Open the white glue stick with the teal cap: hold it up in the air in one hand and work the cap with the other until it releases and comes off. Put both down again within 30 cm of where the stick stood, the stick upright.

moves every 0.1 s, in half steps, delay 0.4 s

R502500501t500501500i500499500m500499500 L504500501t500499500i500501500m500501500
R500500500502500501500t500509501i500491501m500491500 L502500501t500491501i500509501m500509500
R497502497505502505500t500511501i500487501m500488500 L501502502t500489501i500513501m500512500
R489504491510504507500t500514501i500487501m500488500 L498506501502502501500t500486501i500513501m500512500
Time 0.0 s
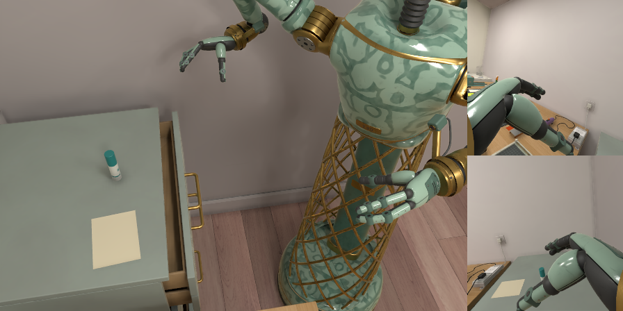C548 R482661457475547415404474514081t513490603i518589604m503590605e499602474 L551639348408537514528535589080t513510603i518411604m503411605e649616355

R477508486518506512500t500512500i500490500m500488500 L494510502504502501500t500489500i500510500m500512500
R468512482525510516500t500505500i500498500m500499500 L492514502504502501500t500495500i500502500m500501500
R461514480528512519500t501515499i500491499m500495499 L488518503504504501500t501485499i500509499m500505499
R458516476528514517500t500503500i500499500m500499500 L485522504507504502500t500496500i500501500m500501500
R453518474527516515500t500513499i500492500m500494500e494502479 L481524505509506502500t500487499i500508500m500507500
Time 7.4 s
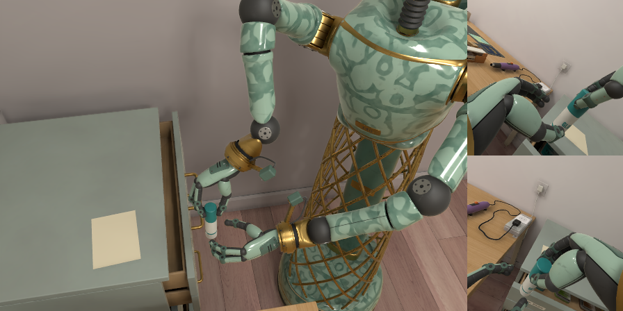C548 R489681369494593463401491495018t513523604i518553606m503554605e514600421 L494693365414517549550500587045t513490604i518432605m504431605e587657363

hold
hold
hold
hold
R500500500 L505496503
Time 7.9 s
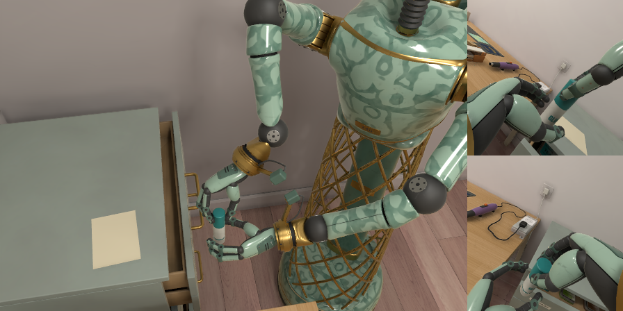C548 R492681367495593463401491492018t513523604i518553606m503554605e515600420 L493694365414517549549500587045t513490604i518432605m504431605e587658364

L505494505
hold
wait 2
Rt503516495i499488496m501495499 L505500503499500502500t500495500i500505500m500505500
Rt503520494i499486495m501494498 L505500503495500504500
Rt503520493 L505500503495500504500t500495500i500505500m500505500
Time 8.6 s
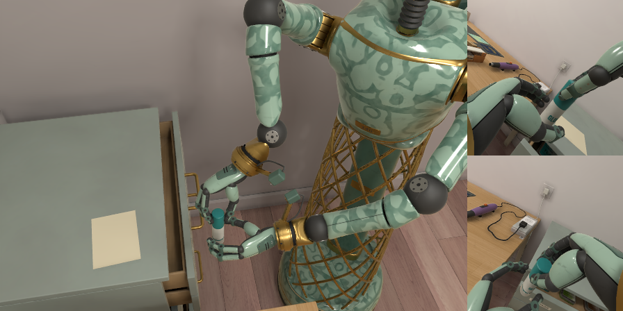C548 R492681366495593463401491492018t513523604i518553606m503554605e515600420 L493693365414517549549500587045t513490604i518432605m504431605e587657364

L505502503495500505500t500496500i500505500m500505500
Lt500496500i500505500m500505500
L505498503t500496500i500505500m500505500
Lt500496500i500505500m500505500
Lt500496500i500505500m500505500
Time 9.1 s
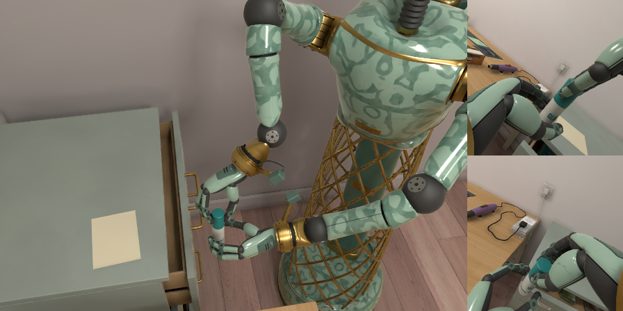C548 R492681366495593463401491492017t513523604i518552606m504554605e515600420 L493694365414516548549504587035t513485604i518437605m504437605e586658365

Lt500496500i500505500m500505500
Lt500496500i500505500m500505500
Lt500497499i500503499m500501499
R502498501 Lt501489497i500507497m500502498
R504492501 Lt501481494i499511496m500505497
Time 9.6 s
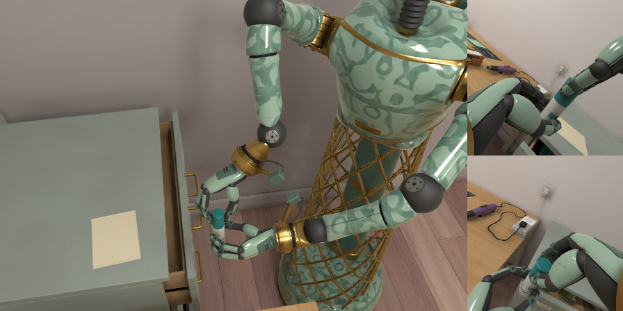C548 R492681366495593463401491492017t513524604i518552606m504554605e515600420 L493694365414516548549505587023t513480604i518444605m504444605e586659366

R504488501 Lt501480494i499512496m500506498
R505484503 Li499513496m500507498
R503480503
R503478503
R505482503
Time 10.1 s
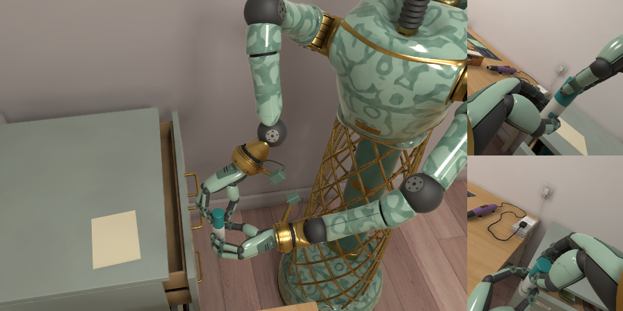C548 R492680366495593463401491492017t513523604i518553606m504554605e515600420 L492694366414515548549505587019t513477604i518446605m504445605e586659366

R504480501
R504478501
R505476503
R505476503
R503484503
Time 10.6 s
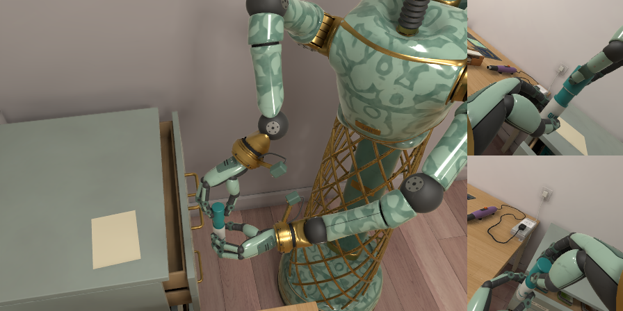C548 R492675367495593463401491492017t513524604i518553606m504554605e517596423 L493694366414516548549505587018t513477604i517447605m503446605e586659366

hold
hold
hold
R496500509500502500500t502518495 Lt502483494i500511496m500505498
R486500523500506500500t502516495i498487495 Lt502484495i500510496
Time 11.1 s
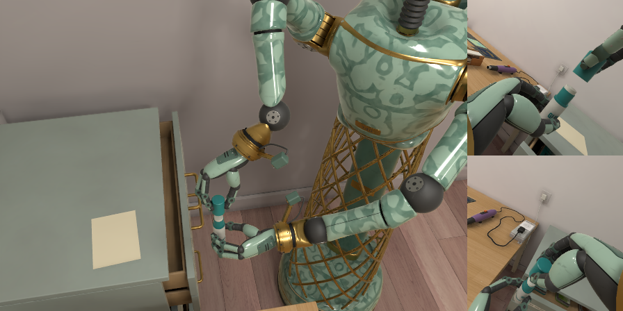C548 R492670367495593463401491492017t513524604i518553606m504554605e517593425 L493694366414516548549505587018t513477604i517447605m503446605e586659366

R468500542500510500500t502515495m500495498 Lt501485496i500509497
R452504559502514499500t502515496i499489496 Lt501486496
R445516569501518498500m500496499 Lm501504499
R440528575502520499500t501515496i500490497 Li499508498
R440536575502522499500 Lt501487497
R443540572502522499500
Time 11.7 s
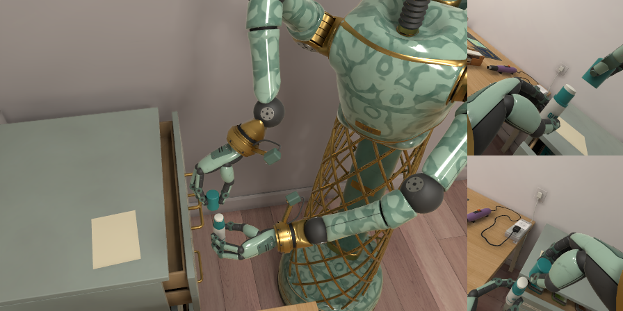C548 R488670371494593463400491496018t514523604i517552605m504553605e515593428 L493694365414516548549505587019t513478604i518447605m503446605e586659366

R445542571504522499500e457536524
R443542572504520499500e459538526
R441542572502520499500
R443542572502520499500
R443542572502522499500
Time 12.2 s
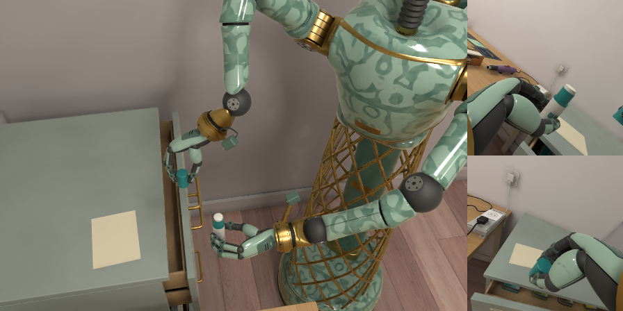C548 R471678391489593466401494514018t514523605i518553606m503553605e506596436 L492694366414516548549505587019t513478604i517446605m504445605e586659366

R443542572502522501500
R443542572502520501500
R445544569502520499500t500514496
R448550566502522499500
R453558561502520499500
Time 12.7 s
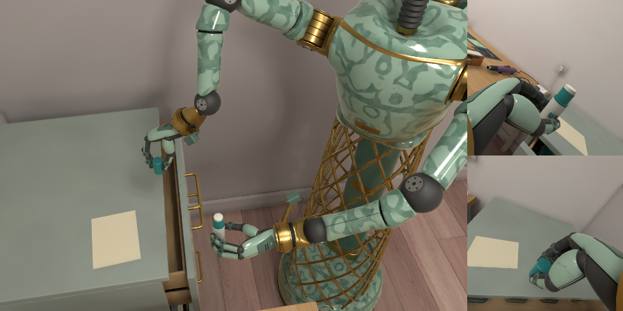C548 R454690410484594470406495533018t514523605i518553606m503553605e496605445 L493694366414516548549505587019t513478604i517446605m504445605e586659365

R470570542502518499500
R487574522502518499500
R500562508502514499500
R504542501502508499500
R506526500500504500500
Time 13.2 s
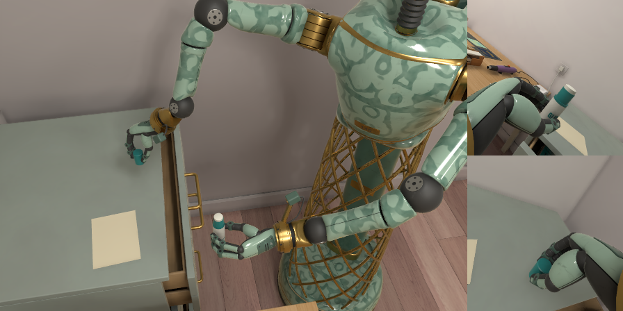C548 R437706430480595475414495551018t513523604i518553606m503554605e490622447 L493694366414516548549505587019t513478604i517446605m504445605e586659365

R507518502
hold
R505502503
hold
hold
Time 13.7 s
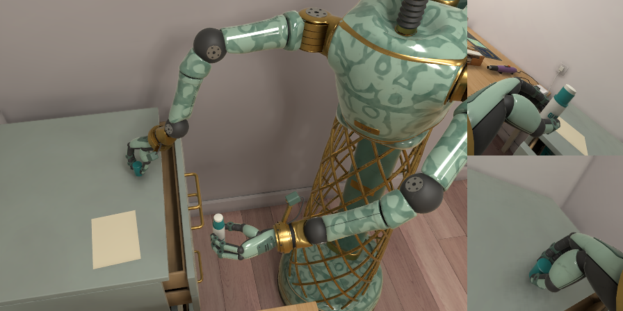C548 R436719431479595479419495559018t513523604i518553606m503554605e490632443 L493694365414516548549505587019t513478604i517446605m504445605e586659365

Rt501510498i499492498m501497499
Rt500503499i500497499m500499499
Rt500499500i500501500m500501500
Rt500498500i500502500m500502500
Rt500498500i500504500m500504500
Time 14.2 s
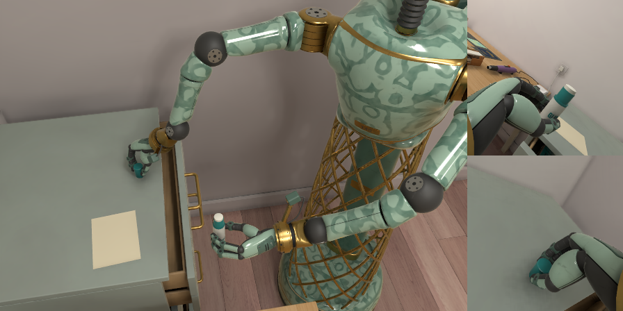C548 R436721431479595478419495559018t513523605i517553606m503554605e490634442 L493694366414516548549505587019t513478604i517446605m504445605e586659365

Rt500496500i500504500m500505500
Rt500489500i500513500m500512500
Rt500489500i500514500m500513500
hold
hold
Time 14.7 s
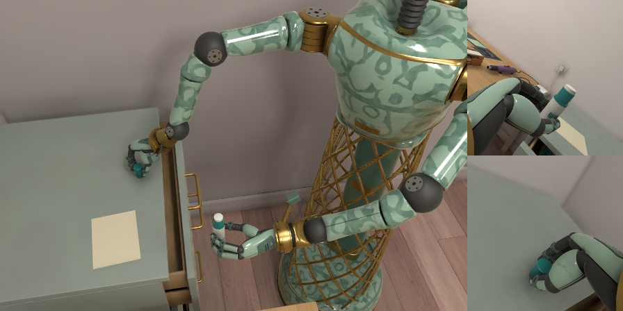C548 R436721431479595478419495559025t513519605i518556606m503557605e490634442 L493694366414516548549505587019t513478604i517446605m504445605e586659365

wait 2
R505496503
R504486501501498502500
R504476501501496502500
R505460503500494500500
R508444500498490501500
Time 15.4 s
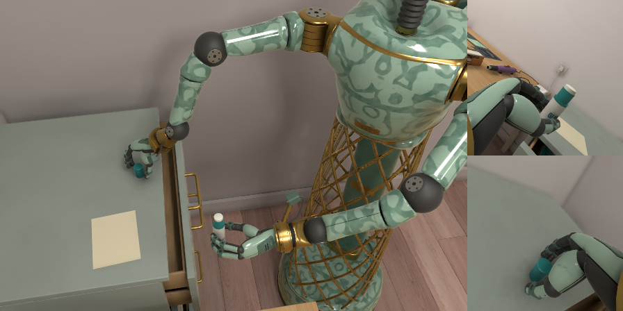C548 R436721431479595478419495559049t513508605i518570606m503570605e490634442 L493694366414516548549505587019t513478604i517446605m504445605e586659365

R522430483499484502500
R538422467499482502500
R553430446499480502500
R564444432498478501500
R569452427498478501500e517462481
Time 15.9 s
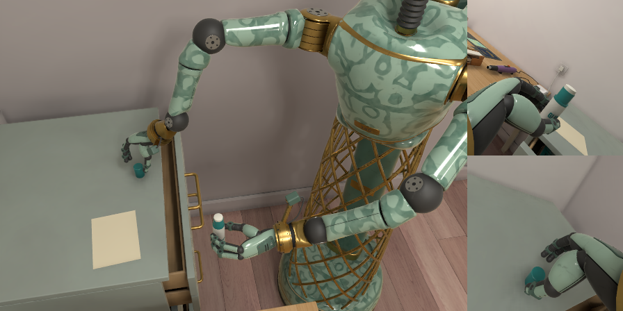C548 R436712431479595477416495555049t513508605i518570606m503570605e489626446 L492694365414516548549505587019t513478604i517446605m504445605e586659365

R567454427498478501500
R568454429498478501500
R568454429498478501500
R567454427499478502500
R567452427497480503500
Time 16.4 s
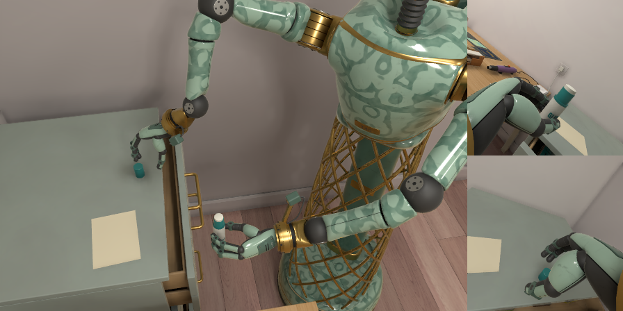C548 R452694413483594471407494536049t513508605i518570606m503570605e495607444 L493694365414516548549505587019t513478604i517446605m504445605e586659365

R567452427496480501500
R567454427498478501500
R569460427498478501500
R570468424498478501500
R567484427496478501500
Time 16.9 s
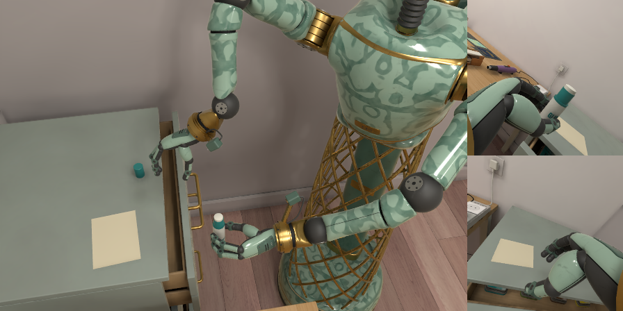C548 R469681393487593467402492517049t513508605i518570606m503570605e505597436 L493694365414516548549505587019t513478604i517446605m504445605e586659366

R562500433496480501500
R547506452498486501500
R529506471500492500500
R515504487
hold
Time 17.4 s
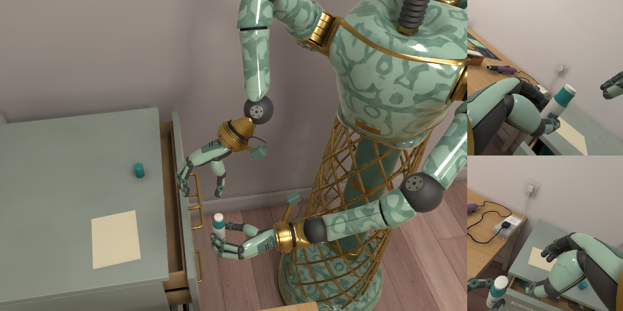C548 R487673373493593463400491497049t513508605i518570606m503570605e515595426 L493694366414516548549505587019t513478604i517446605m504445605e586659366

hold
hold
R502508501498500501500t500505500i500497500m500496500
R502518501496500501500t500506500i500496500m500495500
R502534501496500501500i500496500m500495500
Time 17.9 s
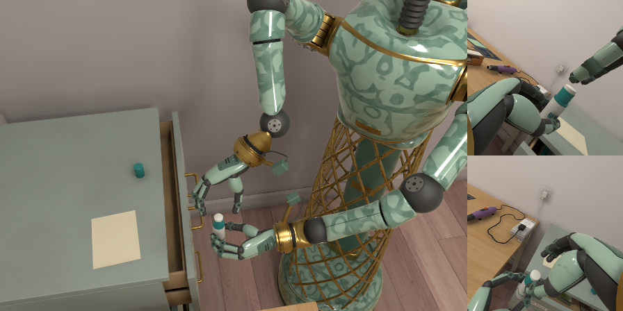C548 R493675367495593463401491492049t513508605i518570606m503570605e517596423 L493694365414516548549505587019t513478604i517446605m504445605e586659366

R500544500496500501500t500505500i500495500m500495500
R500542500496500501500t500504500i500495500m500495500
R501534502496500501500t500504500i500494500m500495500
R502524501497500503500t500504500i500494500m500495500
R502516501t500504500i500494500m500495500
